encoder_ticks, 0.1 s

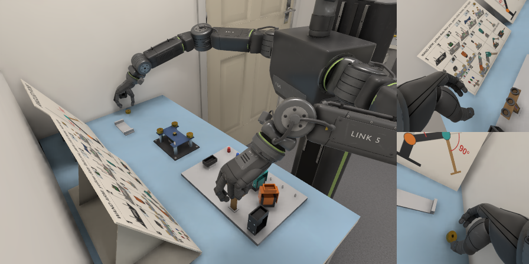R joints 94 46 -111 60 84 -41 30, 686 -379 37, 0 0 -100, 99 -13 0, 38, tips 13 14 105, 20 64 105, 5 65 105, -8 34 56, -18 33 50. L joints 105 84 -96 123 72 -68 43, 473 338 150, 0 0 -100, -100 0 0, 32, tips 13 -17 105, 20 -62 105, 5 -62 105, -9 -34 56, -18 -33 50. Torso joints 567. Base. Camera 634 656 557, -21 -79 -57, -96 29 -4
3117,2570,781,2736,2999,1577,2392,38,13,14,105,20,64,105,5,65,105,-8,34,56,-18,33,50,3242,2999,958,3446,2864,1271,2537,32,13,-17,105,20,-62,105,5,-62,105,-9,-34,56,-18,-33,50,567,0,0,2048

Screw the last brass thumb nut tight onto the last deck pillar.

3083,2558,775,2715,2993,1612,2399,38,13,15,105,20,65,105,5,65,105,-8,34,56,-18,33,51,3242,2999,958,3446,2864,1271,2537,32,13,-17,105,20,-61,105,6,-62,105,-9,-34,56,-17,-33,50,567,0,0,2048
